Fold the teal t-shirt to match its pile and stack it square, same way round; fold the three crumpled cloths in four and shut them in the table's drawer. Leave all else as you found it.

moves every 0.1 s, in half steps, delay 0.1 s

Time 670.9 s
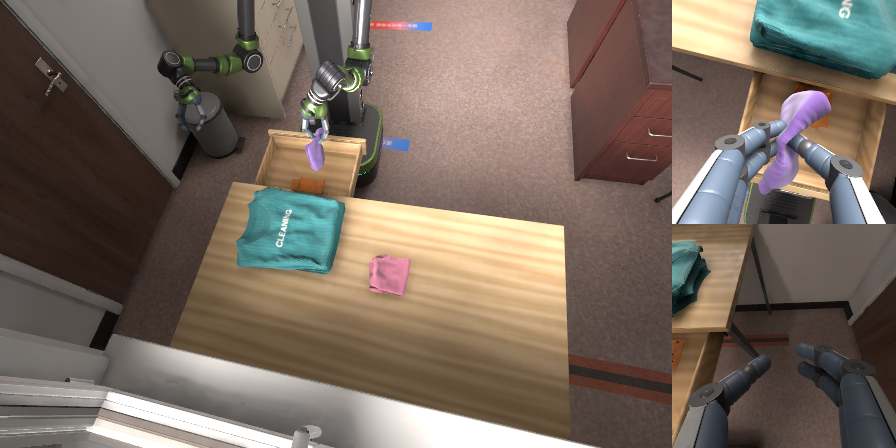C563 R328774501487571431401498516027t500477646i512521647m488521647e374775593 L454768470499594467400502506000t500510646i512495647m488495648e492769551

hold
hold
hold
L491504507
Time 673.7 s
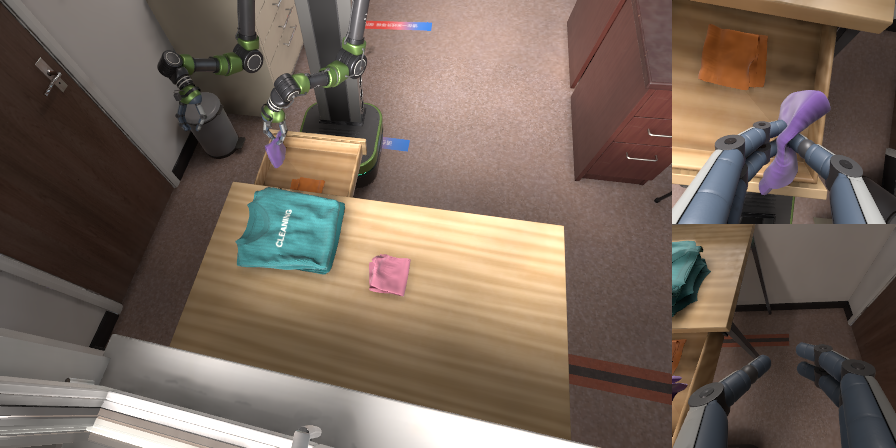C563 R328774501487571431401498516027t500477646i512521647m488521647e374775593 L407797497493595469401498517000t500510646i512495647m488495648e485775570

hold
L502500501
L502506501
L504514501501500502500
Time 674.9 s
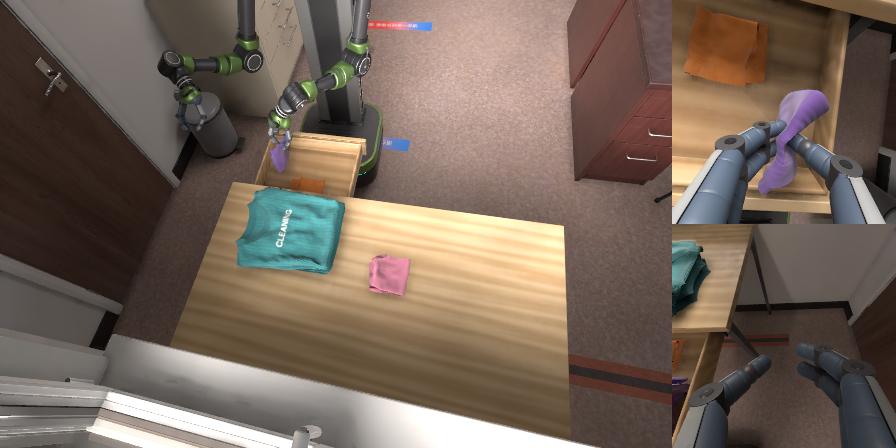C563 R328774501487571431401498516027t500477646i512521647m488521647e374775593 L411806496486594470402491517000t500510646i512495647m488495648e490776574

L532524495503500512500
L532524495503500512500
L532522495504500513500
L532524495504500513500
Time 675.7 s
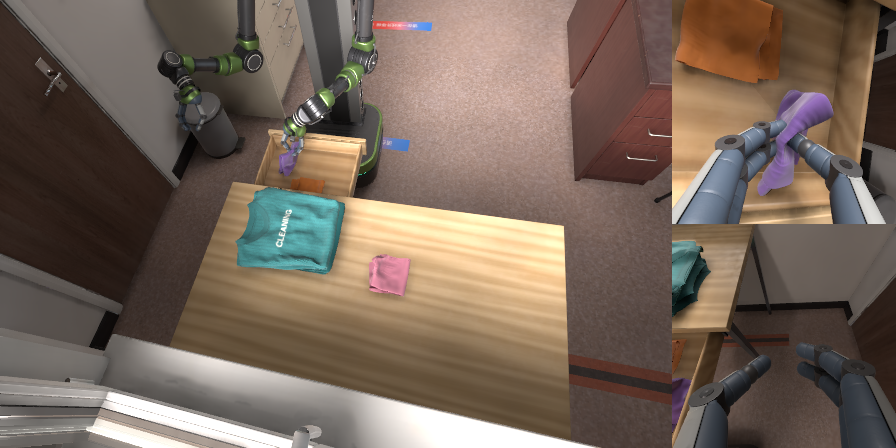C563 R328774501487571431401498516027t500477646i512521647m488521647e374775593 L420814494474593474404477516000t500510646i512495647m488495648e497778578

L532524495502500516500
L531522493503500518500
L532524495505500517500
L530524496505500517500
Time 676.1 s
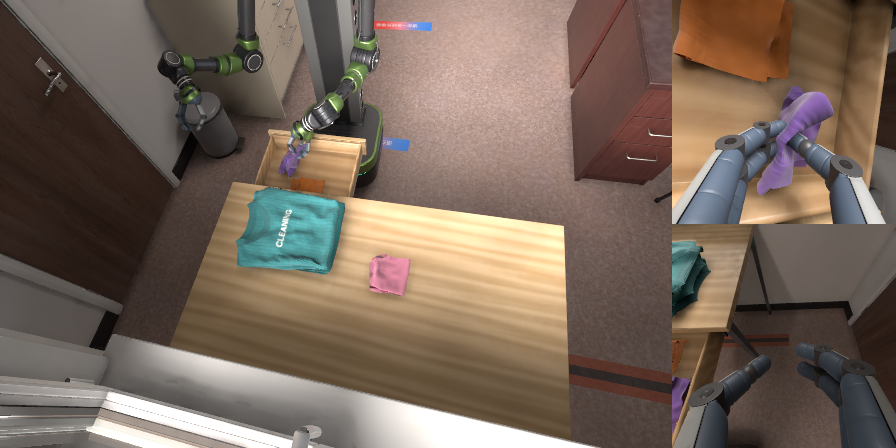C563 R328774501487571431401498516027t500477646i512521647m488521647e374775593 L425818493466591476406469515000t500510646i512495647m488495648e499779581

L529524494505500517500
L531524493506500519500
L531524493506500521500
L532524495507500523500
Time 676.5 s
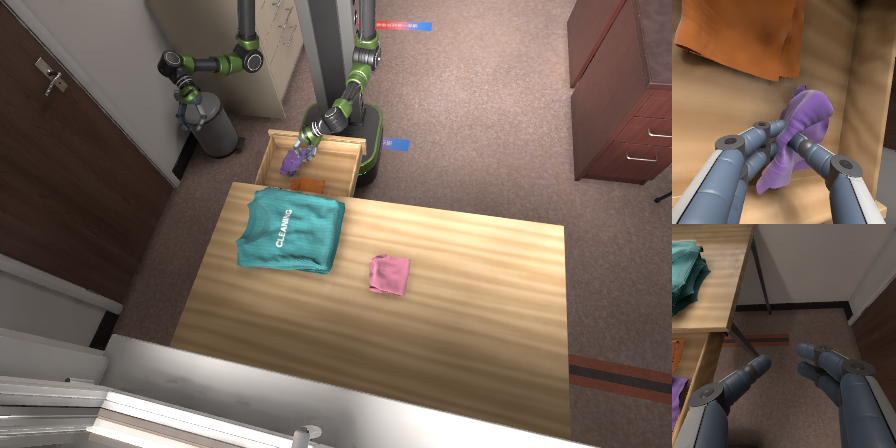C563 R328774501487571431401498516027t500477646i512521647m488521647e374775593 L429822492456588479410459514000t500510646i512495647m488495648e501779582

L532524495507500525500
L532522495507500525500
L526518497506500521500
L520512496504500515500
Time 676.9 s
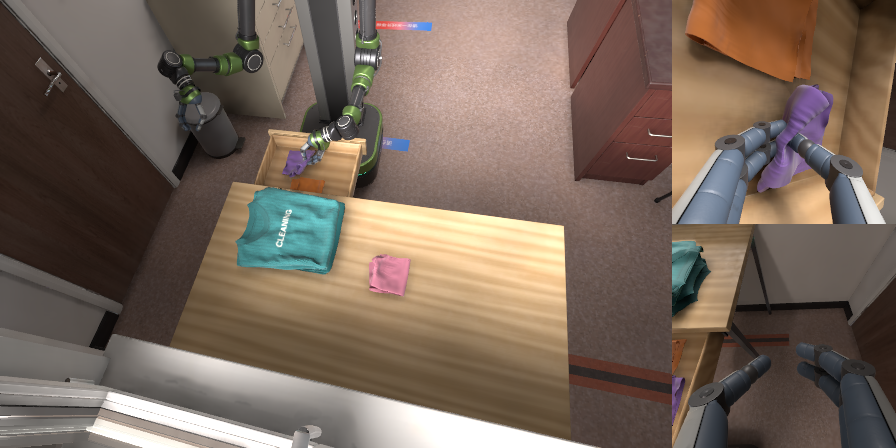C563 R328774501487571431401498516027t500477646i512521647m488521647e374775593 L434826491445582483417446512000t500510646i512495647m488496648e502779581

L510506499
hold
hold
hold
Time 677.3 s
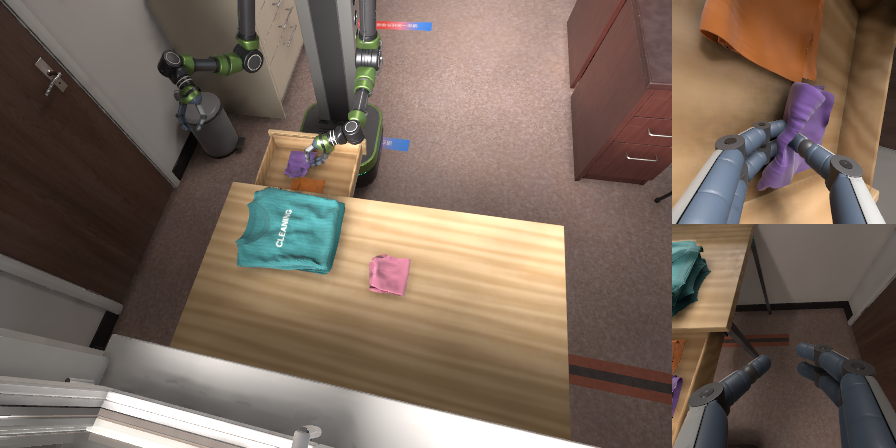C563 R328774501487571431401498516027t500477646i512521647m488521647e374775593 L436828490439578484421440511000t500510646i512495647m488496648e502779580

Lt500484493i500511495m500514493
Lt500492496i500503497m500505496
Lt500504499i500492499m500492498
Lt500511500i500486500m500485499
Lt500513500i500486500m500485499
Lt500509501
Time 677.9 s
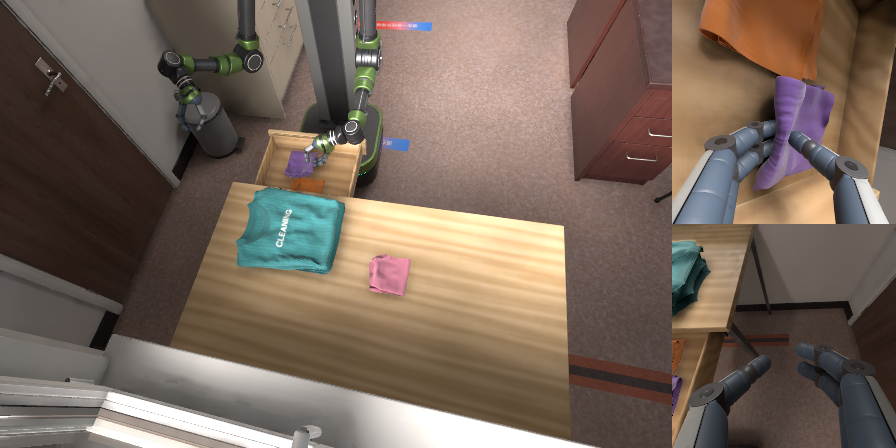C563 R328774501487571431401498516027t500477646i512521647m488521647e374775593 L436828491439578484420440511013t500516645i512486646m488486646e502779580

Lt500503500i500496500m500496500
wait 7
L502500501
L506500500
L512498499499500498500
L514498498
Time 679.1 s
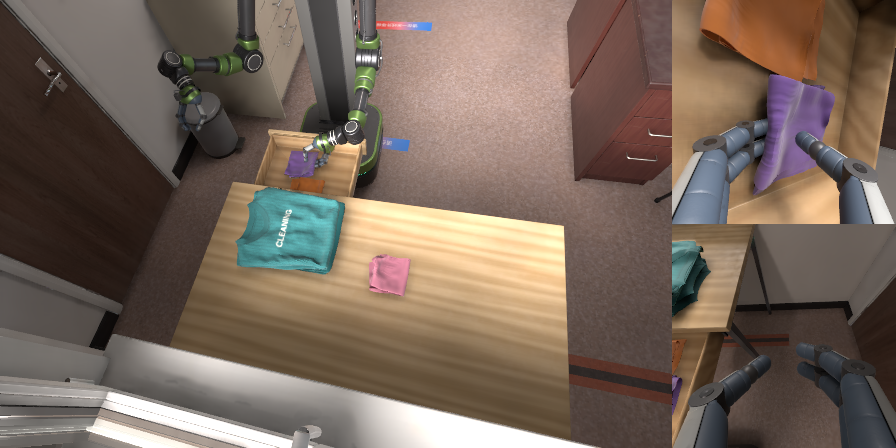C563 R328774501487571431401498516027t500477646i512521647m488521647e374775593 L437828490439578484420440511024t500521645i512480646m488480646e502779580

L516498498499500496500
L516498498499498496500
L516498498498498494500
L516498498
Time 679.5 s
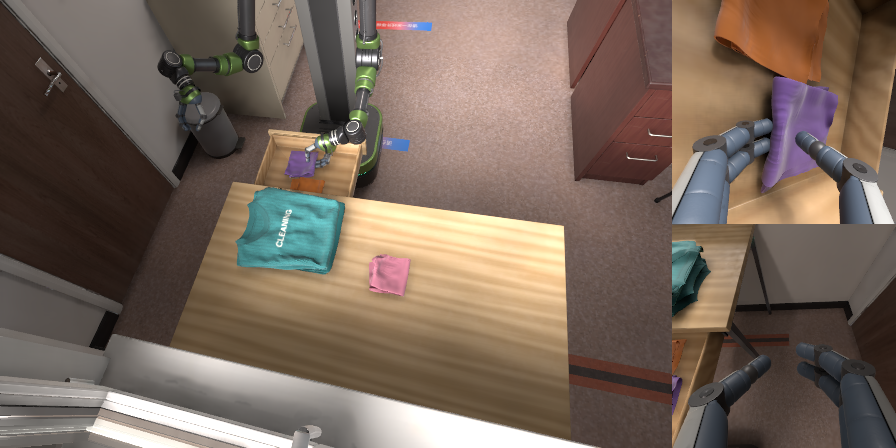C563 R328774501487571431401498516027t500477646i512521647m488521647e374775593 L439828490441579484419442511024t500521645i512480646m488480646e503779580

L514498498497500497500
L515498500497500497500
L515498500499500496500
L516498499498500494500
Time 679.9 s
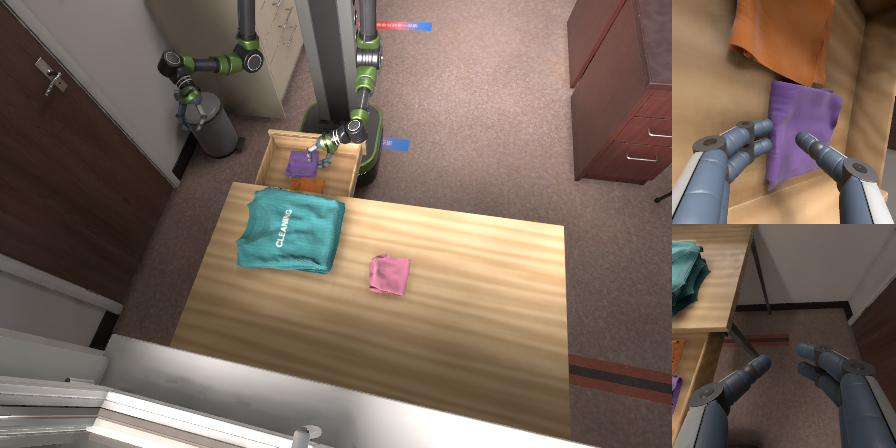C563 R328774501487571431401498516027t500477646i512521647m488521647e374775593 L441828489443580483418444512024t500521645i512480646m488480646e503779581

L516498498
L516498498498500494500
L516498498
L514498498499500496500
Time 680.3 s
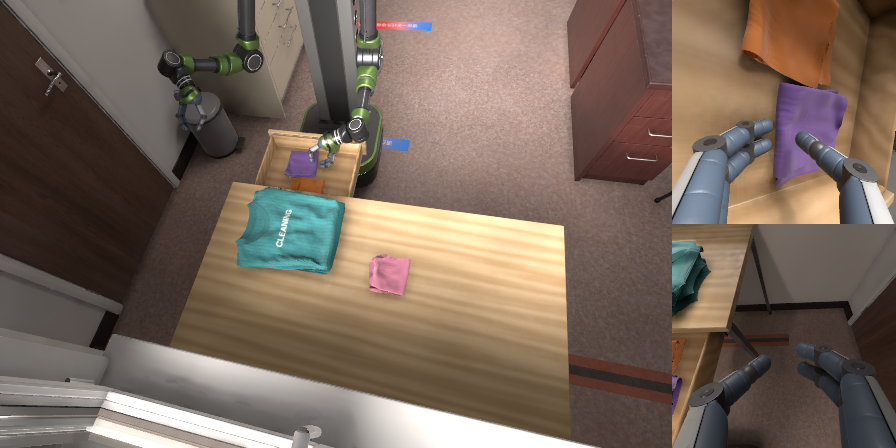C563 R328774501487571431401498516027t500477646i512521647m488521647e374775593 L444828489445582482416446512024t500521645i512480646m488480646e503779581

L510500499
hold
hold
hold
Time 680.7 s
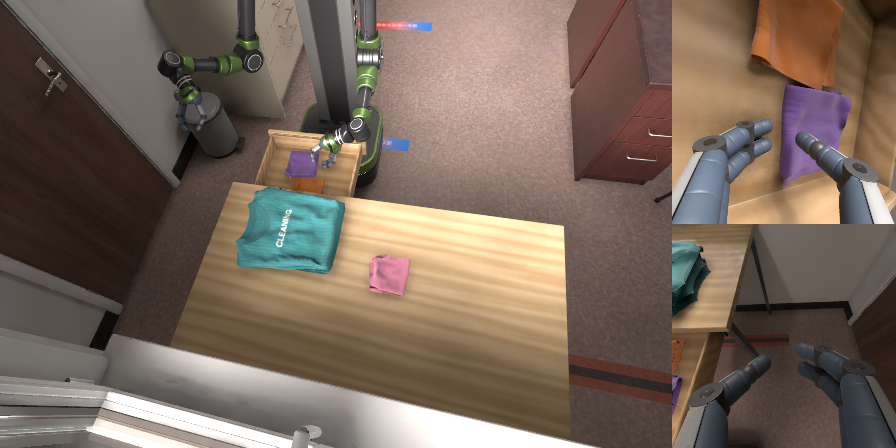C563 R328774501487571431401498516027t500477646i512521647m488521647e374775593 L446828488446583482416448512024t500521645i512480646m488480646e503779581

L498490501501502498500
L494480502505506495500
L487466499508510491500
L481460499509512489500
L469464501509512489500
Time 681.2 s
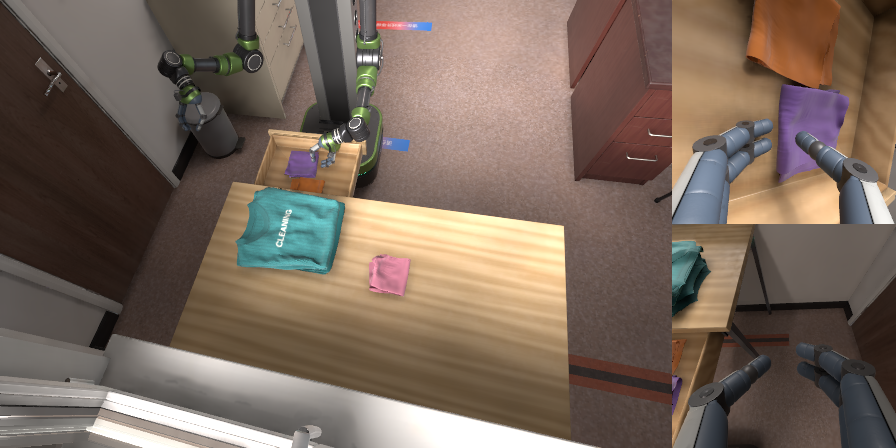C563 R328774501487571431401498516027t500477646i512521647m488521647e374775593 L445826489448584485415450513024t500521645i512480646m488480646e503778579

L458476506509512489500
L451488510510510491500
L447496511508510491500
L447500511509508493500
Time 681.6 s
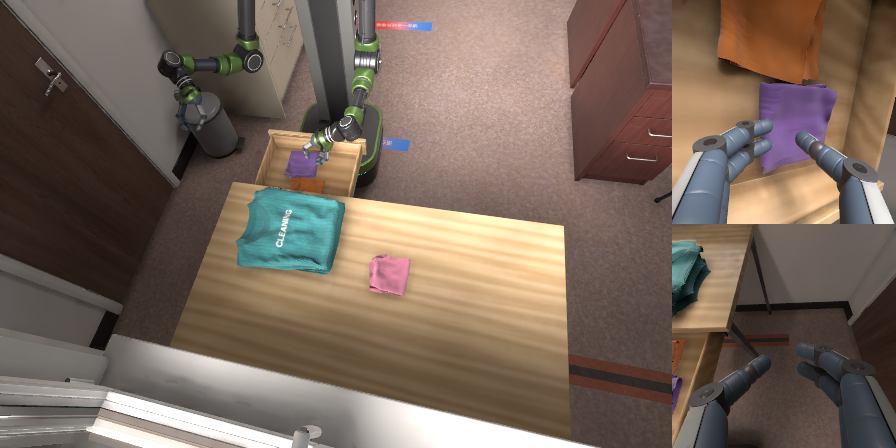C563 R328774501487571431401498516027t500477646i512521647m488521647e374775593 L439821489453588493412455517024t500521645i512480646m488480646e501778574

L447502511507508494500
L446500509507508494500
L449500510507508494500
L457500508505506495500
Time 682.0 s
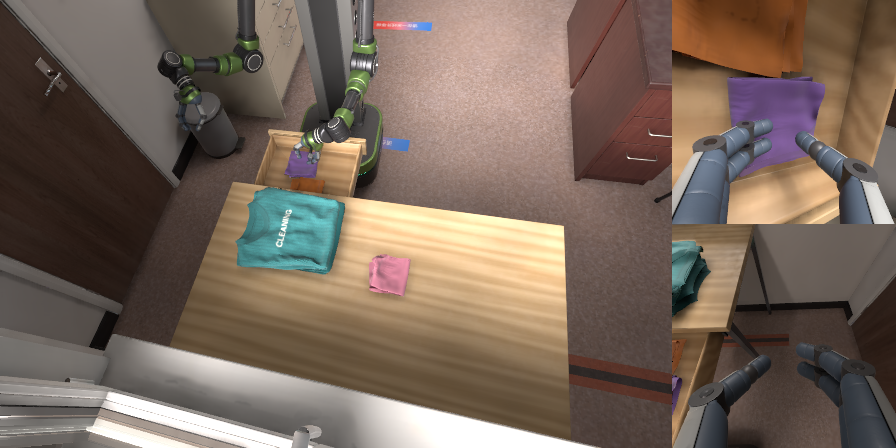C563 R328774501487571431401498516027t500477646i512521647m488521647e374775593 L430822491456590499411457519024t500521645i512480646m488480646e497777570

L465502508505506495500
L476510505
L487520504
L495530504
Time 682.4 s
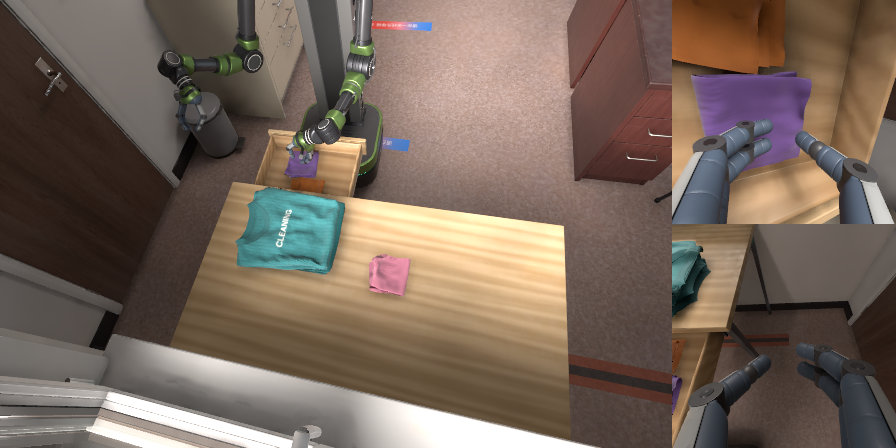C563 R328774501487571431401498516027t500477646i512521647m488521647e374775593 L423822492460591503411460521024t500521645i512480646m488480646e494775566

L499530502
L501524502
L502518499
hold
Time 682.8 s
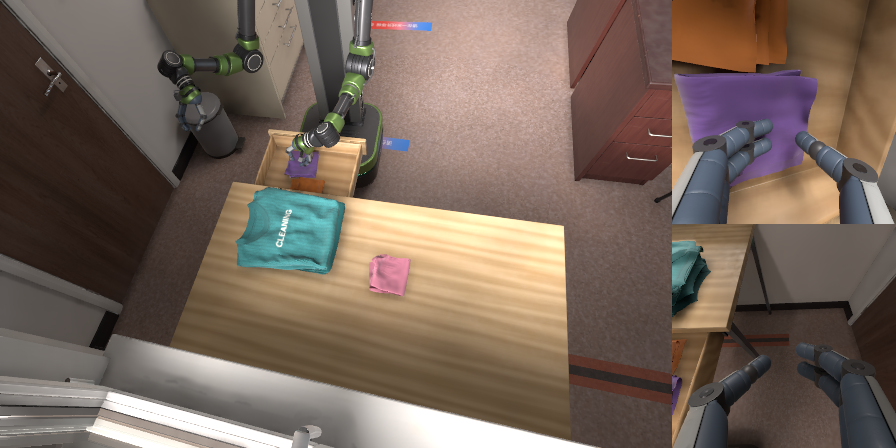C563 R328774501487571431401498516027t500477646i512521647m488521647e374775593 L422827492460591504411460521024t500521645i512480646m488480646e494775566

L501504502
L497500503
L493500506
L488500510
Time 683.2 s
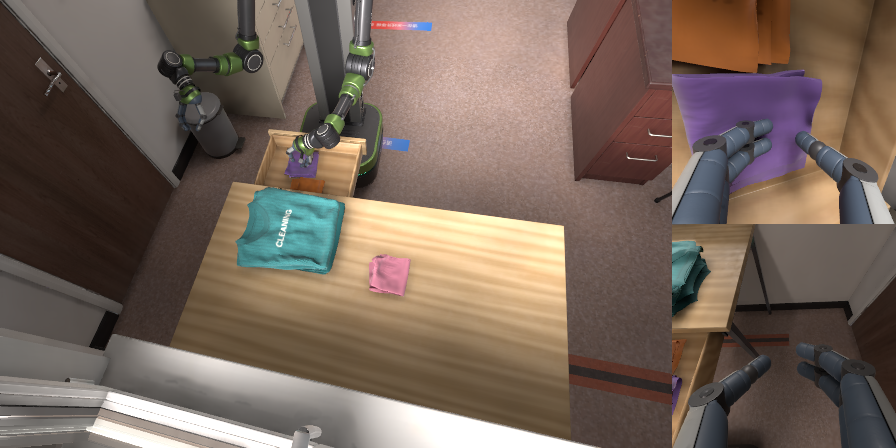C563 R328774501487571431401498516027t500477646i512521647m488521647e374775593 L422829492460591504411460521024t500521645i512480646m488480646e494775566

L482498511
L479498514
L477498513
L477500513
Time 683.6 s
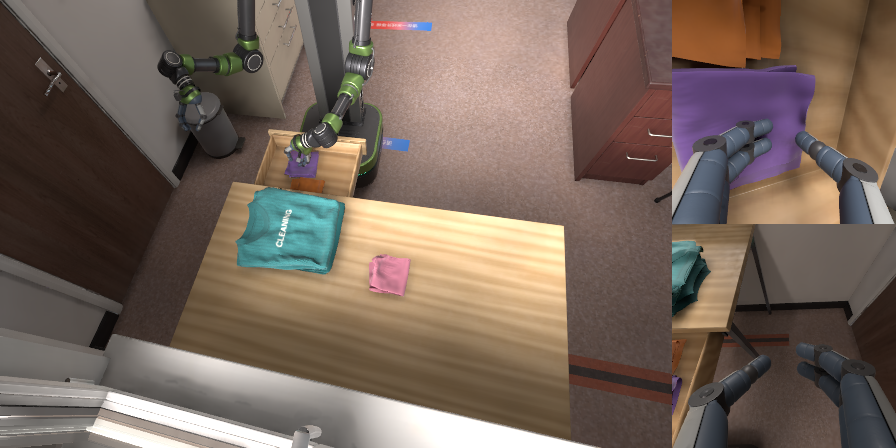C563 R328774501487571431401498516027t500477646i512521647m488521647e374775593 L419829494460591504411460521024t500521645i512480646m488480646e493775566

L476500511
L477498507
L479498506
L481498506
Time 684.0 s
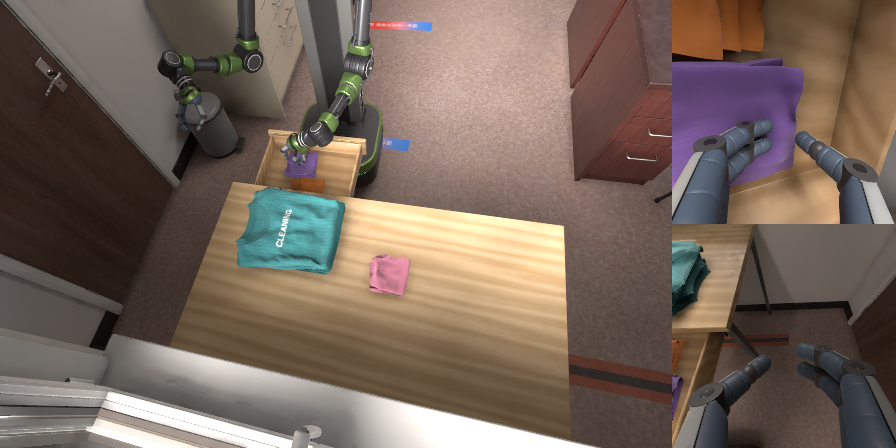C563 R328774501487571431401498516027t500477646i512521647m488521647e374775593 L415829495460592504411460521024t500521645i512480646m488480646e492775566

L485498504
hold
hold
hold
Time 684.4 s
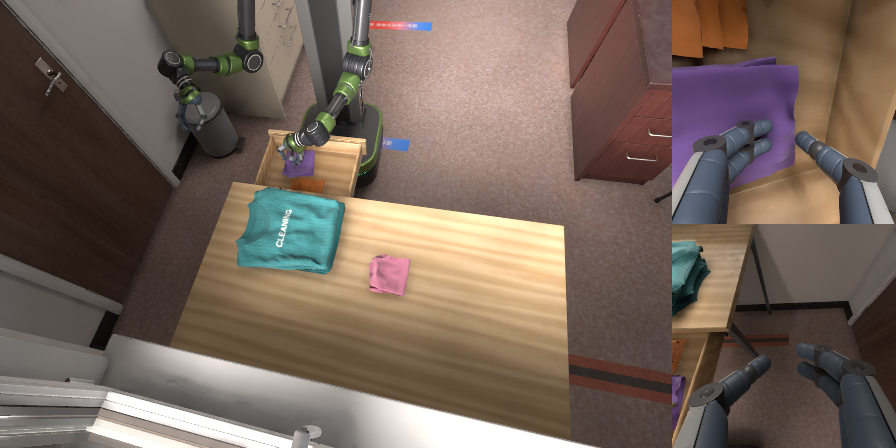C563 R328774501487571431401498516027t500477646i512521647m488521647e374775593 L412829496460592504411460521024t500521645i512480646m488480646e491775566

hold
L502484501
L502468501
L506444498498498501500
L509428493497498497500
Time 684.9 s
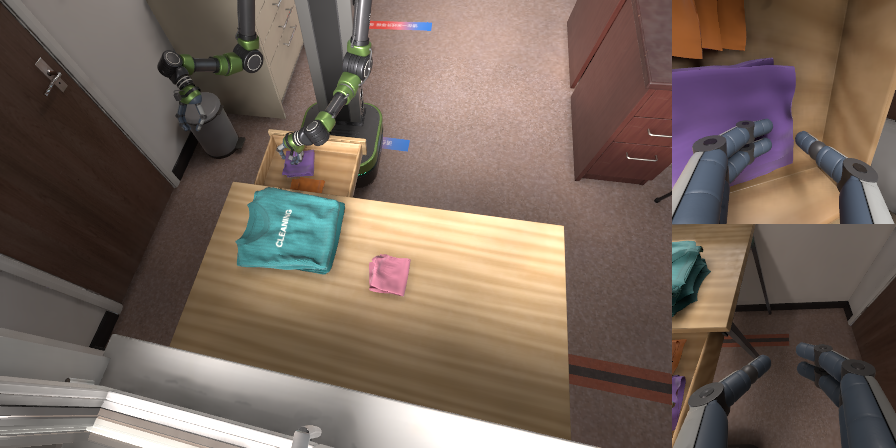C563 R328774501487571431401498516027t500477646i512521647m488521647e374775593 L412827496460591503411460521024t500521645i512480646m488480646e491775566

L513418486492498494500
L517416479488498489500
L519416474485498485500
L521416471485496484500
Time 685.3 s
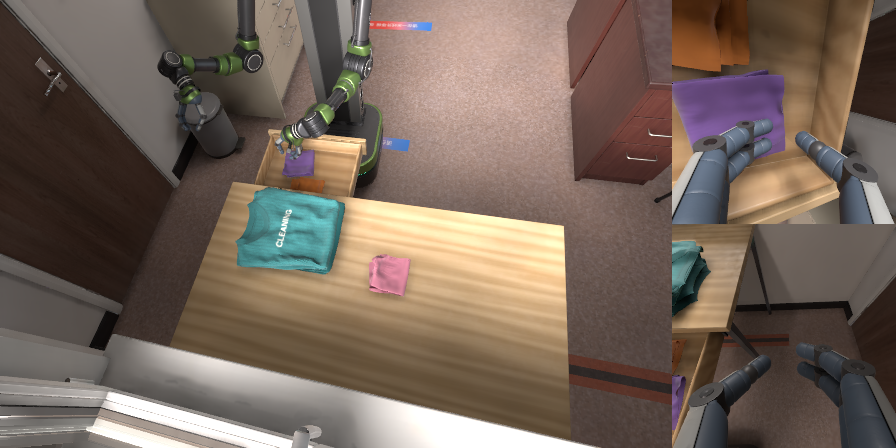C563 R328774501487571431401498516027t500477646i512521647m488521647e374775593 L413815494462593500409463521024t500521645i512480646m488480646e491775566

L523416473487496485500
L526418474487496485500
L532420474488498487500
L538422474488498489500
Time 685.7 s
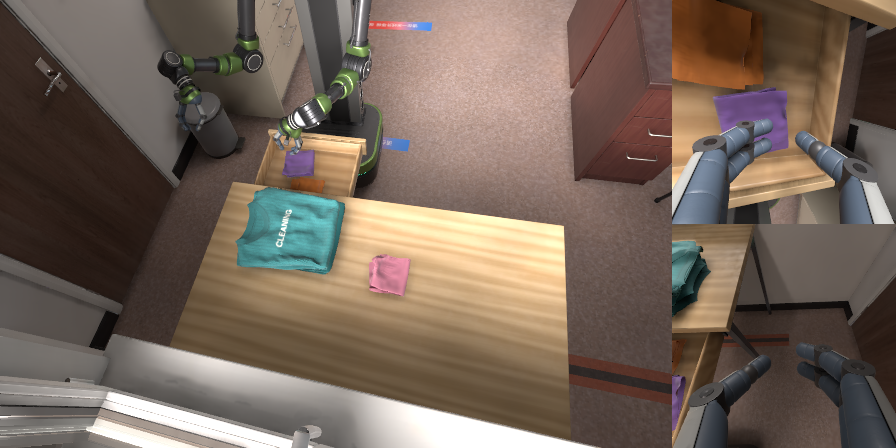C563 R328774501487571431401498516027t500477646i512521647m488521647e374775593 L417801489471595491406473522024t500521645i512480646m488480646e490774564

L543424475490498493500
L547426476490498493500
L545426477490498493500
L545428477491498492500
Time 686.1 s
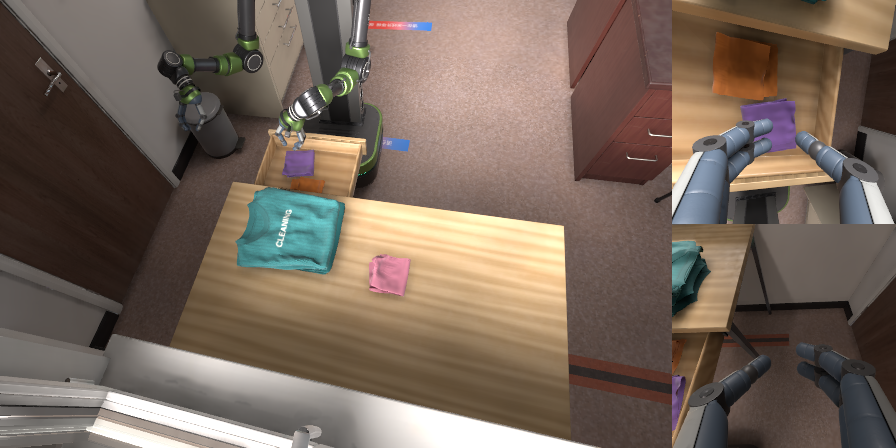C563 R328774501487571431401498516027t500477646i512521647m488521647e374775593 L424789484476596485405480522024t500521645i512480646m488480646e489773560

L538438481492498494500
L529450485495500495500
L519470493497500497500
hold
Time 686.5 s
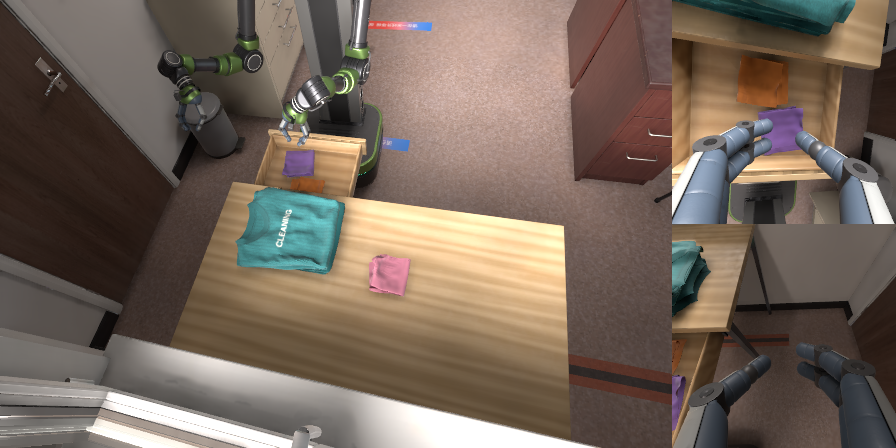C563 R328774501487571431401498516027t500477646i512521647m488521647e374775593 L430778480480596480404484522024t500521645i512480646m488480646e489771556

hold
hold
hold
B500501500
B502504500
